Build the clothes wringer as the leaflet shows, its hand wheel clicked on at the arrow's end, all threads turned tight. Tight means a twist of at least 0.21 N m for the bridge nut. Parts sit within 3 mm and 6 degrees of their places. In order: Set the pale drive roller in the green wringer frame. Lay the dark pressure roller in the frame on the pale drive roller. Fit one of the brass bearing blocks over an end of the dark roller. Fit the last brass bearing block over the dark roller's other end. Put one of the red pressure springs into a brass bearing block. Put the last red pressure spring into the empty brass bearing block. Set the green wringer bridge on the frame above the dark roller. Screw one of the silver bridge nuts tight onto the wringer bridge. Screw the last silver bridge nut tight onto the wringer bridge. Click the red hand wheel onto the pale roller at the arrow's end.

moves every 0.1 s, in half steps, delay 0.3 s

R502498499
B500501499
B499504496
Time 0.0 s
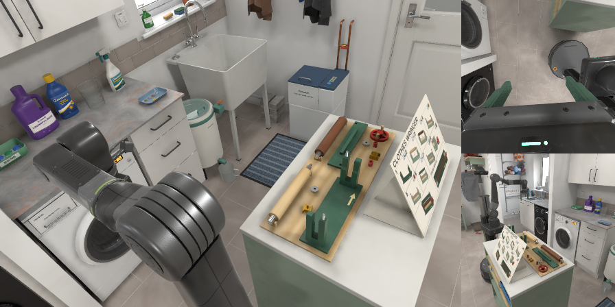C541 R414649370500600500592500460110e477576304

B499508492
B498511488
B497515484
R502500499 B497519480
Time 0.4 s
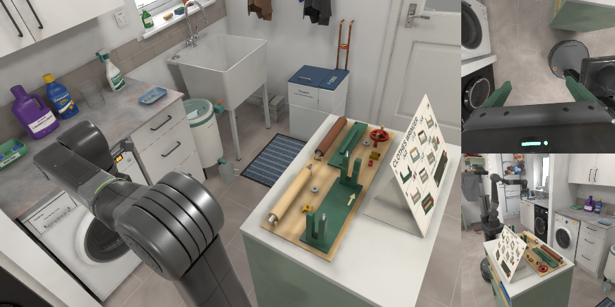C541 R414648370500600500591500459110e476576304

B497523476
B496526473
B495529469
B495533465
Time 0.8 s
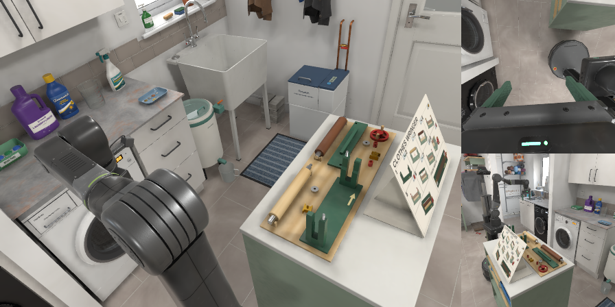C541 R412648376500600500589500454110e471576306

B495536461
B495540458
B494543455
B494546452
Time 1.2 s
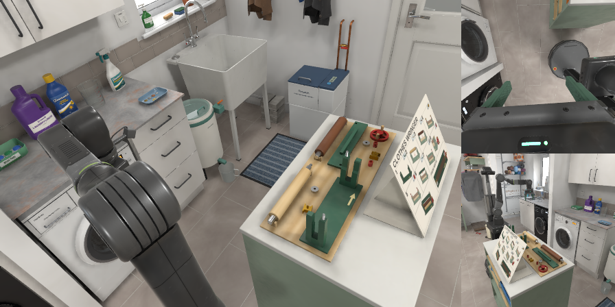C541 R409648387500600500584500445110e461576311

B493549449
B493551446
B493554443
B493557440
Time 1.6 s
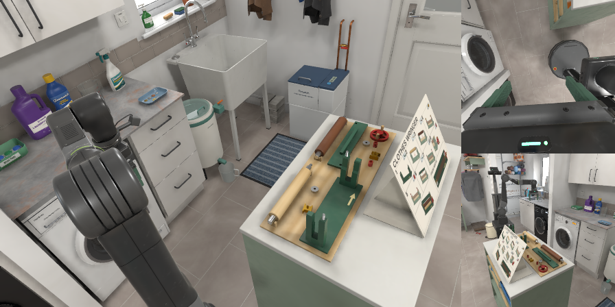C541 R407648401500600500576500435110e448576320

B493559437
B493561435
B493564433
B493566431
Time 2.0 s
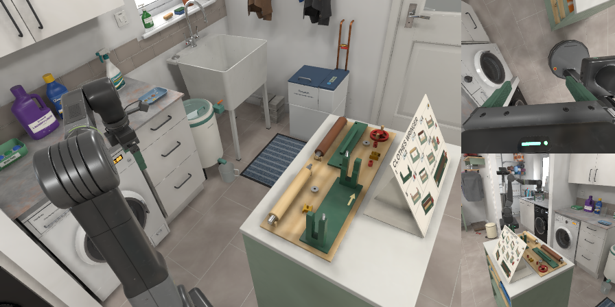C541 R407648424500600500562500422110e433576334

B492567430
B492568428
B492570426
B492572425
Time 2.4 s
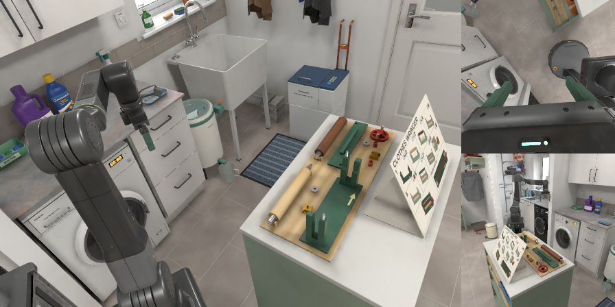C541 R412648447500600500544500410110e420576353

B492572424
B493573423
B493574422
B492574422
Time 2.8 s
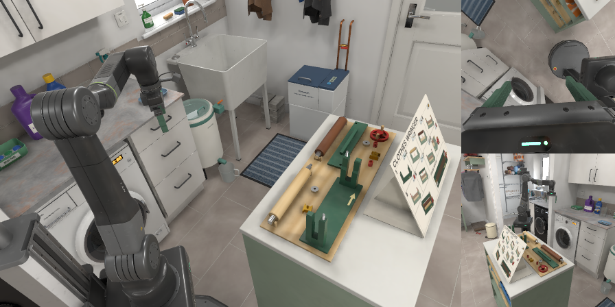C541 R422648468500600500526500403110e409576378

B492574422
B492574422
B492574422
B492574422
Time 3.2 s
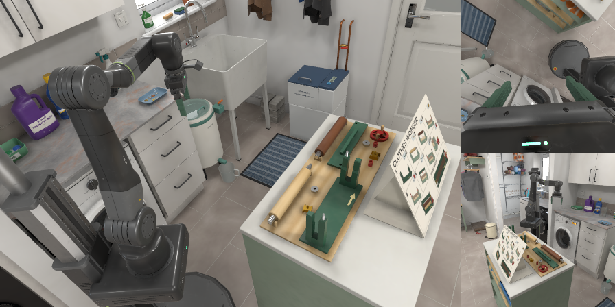C541 R441649492500600500499500400110e405576405

B492573423
B492573424
B492572425
B492570426
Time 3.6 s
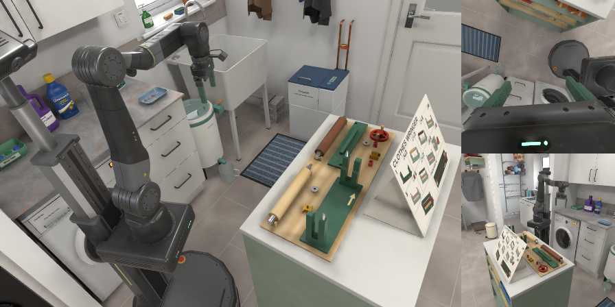C541 R462648509500600500475500403110e407576433

B493569427
B493568428
B492566430
B492564433
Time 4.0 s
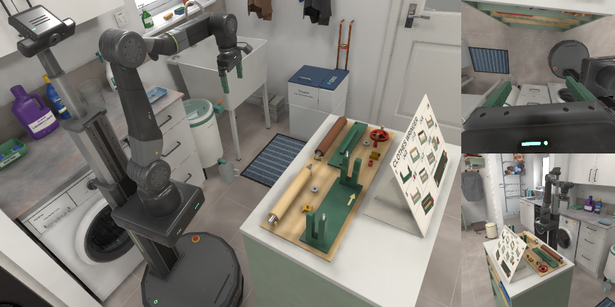C541 R487649520500600500453500412110e415576458

B493562435
B493560437
B493558439
B493555442
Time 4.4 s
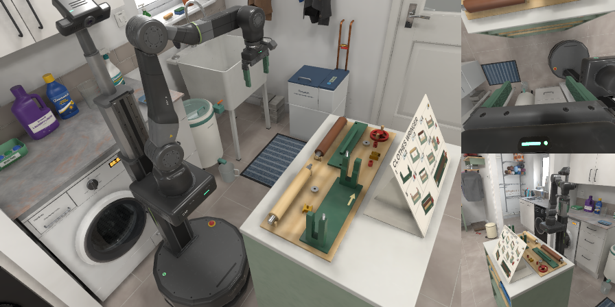C541 R510648524500600500436500424110e427576480

B493552444
B493550447
B494547451
B494544454
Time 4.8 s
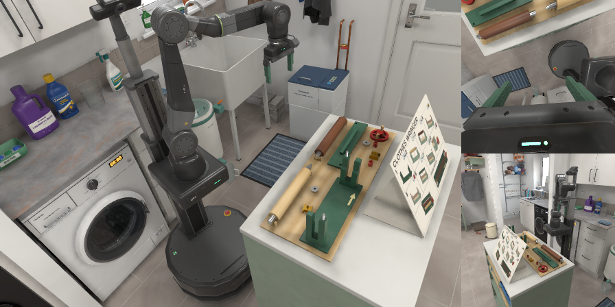C541 R532649524500600500423500437110e442576496

B495541457
B495537460
B495534464
B495531468
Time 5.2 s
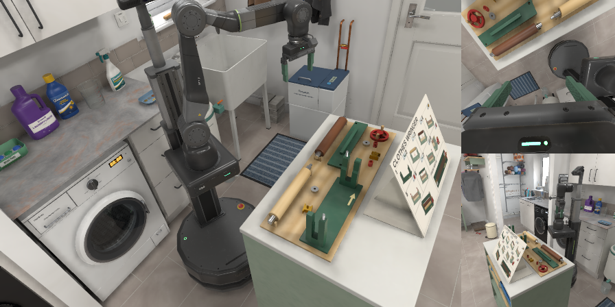C541 R547649521500600500415500448110e456576507

B496527471
B496523475
B497520479
B497517482
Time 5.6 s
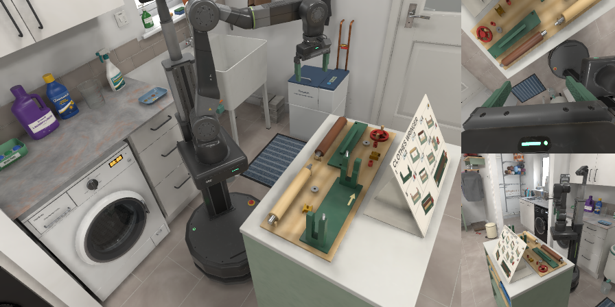C541 R560649517500600500409500459110e468576513

B498513486
B499509491
B499505495
hold
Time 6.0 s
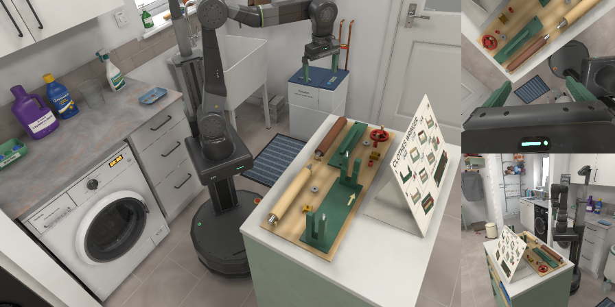C541 R567649514500600500407500465110e475576517

hold
hold
hold
R505500487502508499500
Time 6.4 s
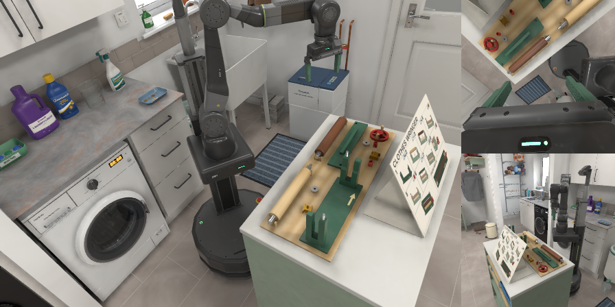C541 R568648513500600500406500466110e477576518

R511500474503516497500
R520502459505524496500
R526502448505532496500
R530502442505536496500
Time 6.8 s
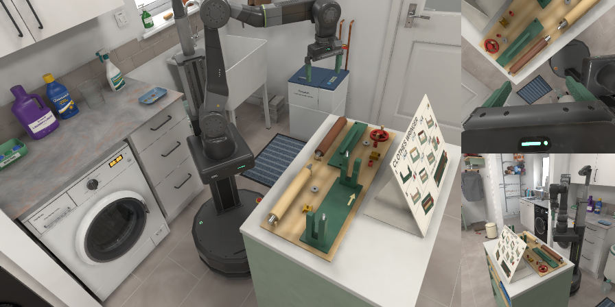C541 R569649512500600501405501470110e477576517

R530502442506536493500
R529502440506536493500
R529500440506536493500
R530502442506536493500
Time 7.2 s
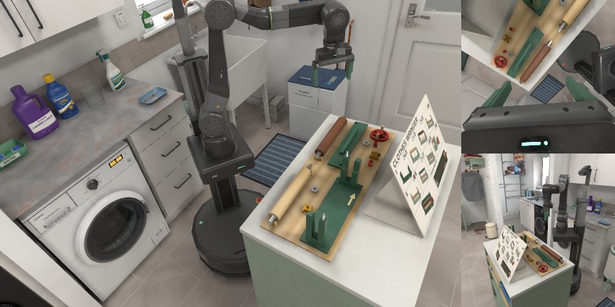C541 R575649502503600504401504490110e482577515

R530502442506538493500
R531500439506538493500
R529502440506536493500
R530502442504536494500
